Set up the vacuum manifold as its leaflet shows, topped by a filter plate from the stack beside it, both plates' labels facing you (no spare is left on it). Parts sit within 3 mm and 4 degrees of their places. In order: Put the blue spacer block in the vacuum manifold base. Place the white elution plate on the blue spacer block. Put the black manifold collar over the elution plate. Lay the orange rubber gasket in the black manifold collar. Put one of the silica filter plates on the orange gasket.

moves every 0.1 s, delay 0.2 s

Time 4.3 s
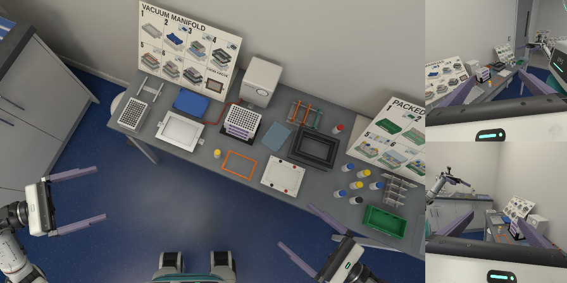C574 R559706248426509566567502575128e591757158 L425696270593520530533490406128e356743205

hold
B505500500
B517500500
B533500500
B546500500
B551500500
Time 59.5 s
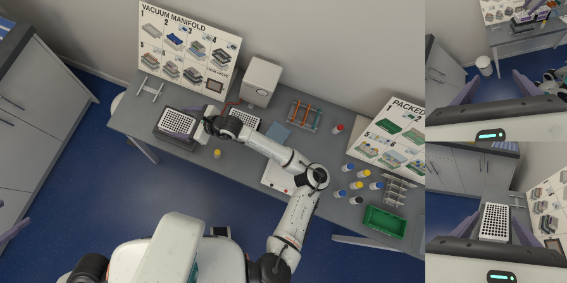C574 R472744339430565531540500592095e583717280 L348726259535570562587500451095e359730174

R525472489500499500500
R518480492
R509490496
hold
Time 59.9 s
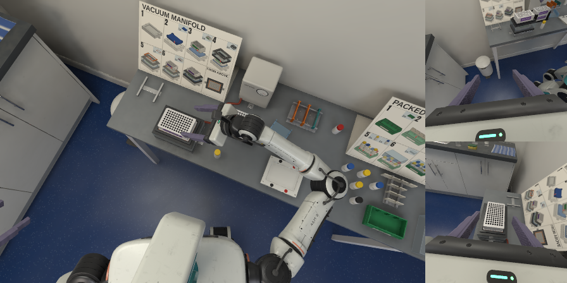C574 R484730333430564531540500592095e592712275 L348726259535570562587500451095e359730174

hold
hold
hold
hold
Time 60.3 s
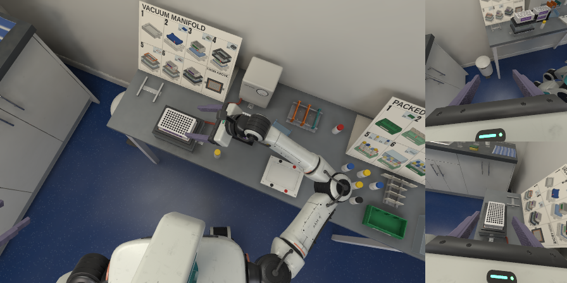C574 R485728333430565530540500592095e592711274 L348726259535570562587500451095e359730174

hold
hold
hold
hold
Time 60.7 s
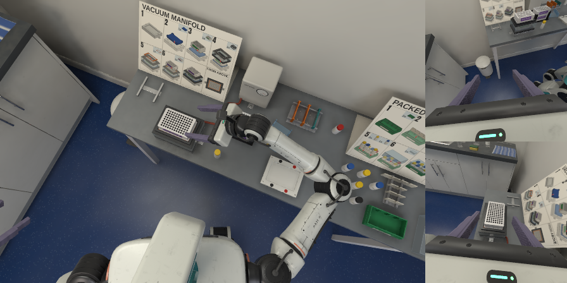C574 R485728333430565530540500592095e592711274 L348726259535570562587500451095e359730174

hold
hold
hold
hold
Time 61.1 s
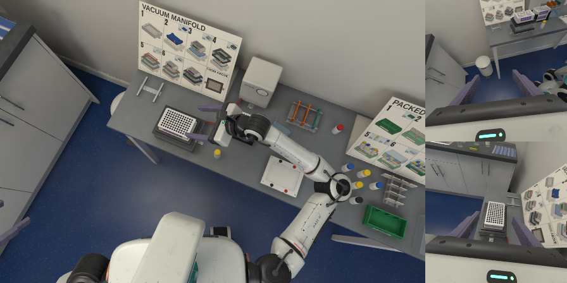C574 R485728333430565530540500592095e592711274 L348726259535570562587500451095e359730174

done
